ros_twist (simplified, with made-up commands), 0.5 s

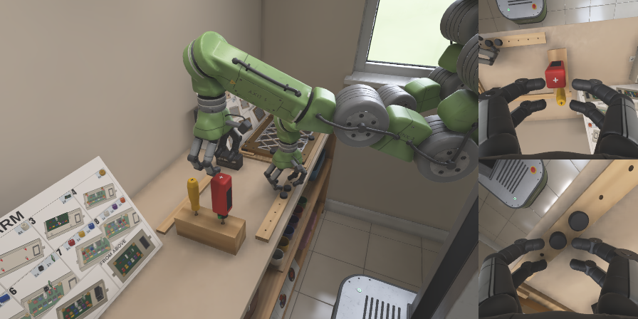R 482 37 20, 0 0 -100, 71 71 0, 36, tips 19 -26 130, 18 26 130, -18 25 130, -18 -26 131. L 569 323 264, 0 0 -100, 12 99 0, 36, tips 19 26 131, 18 -26 131, -18 -26 131, -18 26 131. Base. Camera 259 820 676, 37 -74 -56, -90 -44 -3

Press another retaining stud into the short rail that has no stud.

right_twist: {linear: {x: -0.001, y: -0.001, z: -0.011}, angular: {x: 0.00, y: 0.00, z: 0.00}}
right_gripper: {position: 0.031}
right_thumb: {thumb_x: -0.001, thumb_y: 0.008, thumb_z: 0.000}
right_index: {index_x: 0.000, index_y: -0.009, index_z: 0.000}
right_middle: {middle_x: 0.000, middle_y: -0.007, middle_z: 0.001}
right_ring: {ring_x: 0.000, ring_y: 0.008, ring_z: 0.001}
left_twist: {linear: {x: 0.000, y: 0.000, z: 0.000}, angular: {x: 0.00, y: 0.00, z: 0.00}}
left_gripper: {position: 0.036}
left_thumb: {thumb_x: 0.000, thumb_y: 0.000, thumb_z: 0.000}
left_index: {index_x: 0.000, index_y: 0.000, index_z: 0.000}
left_middle: {middle_x: 0.000, middle_y: 0.000, middle_z: 0.000}
left_ring: {ring_x: 0.000, ring_y: 0.000, ring_z: 0.000}
cmd_vel: {linear: {x: 0.000, y: 0.000}, angular: {z: 0.000}}
